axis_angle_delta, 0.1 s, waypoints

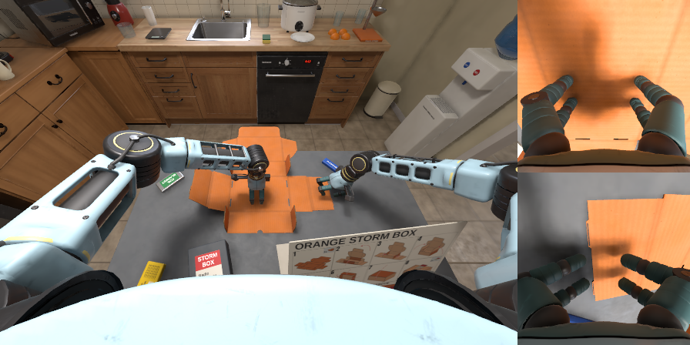R 444 -287 6, 1 24 -97, -1 97 24, 39, tips 19 -28 112, 19 27 112, -19 27 112, -19 -27 112. L 443 7 16, 0 0 -100, 100 1 0, 82, tips 19 49 131, 19 -49 131, -19 -49 131, -19 49 131. Base. Head 0 57. Camera 119 -1 663, 54 0 -84, 0 -100 0

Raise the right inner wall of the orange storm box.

right position: 0.0 1.2 -0.5; rotation: 0.00 0.22 0.98 0.6; gripper: 3.9; thumb: 0.0 0.0 0.0; index: 0.0 0.0 0.0; middle: 0.0 0.0 0.0; ring: 0.0 0.0 0.0
left position: -0.1 0.1 -1.2; rotation: 0.17 0.18 0.97 0.2; gripper: 7.8; thumb: 0.0 0.0 0.0; index: 0.0 0.3 0.1; middle: 0.0 0.1 0.0; ring: 0.0 0.0 0.0
base: 0.0 0.0 0.0
head: -0.4 -0.3
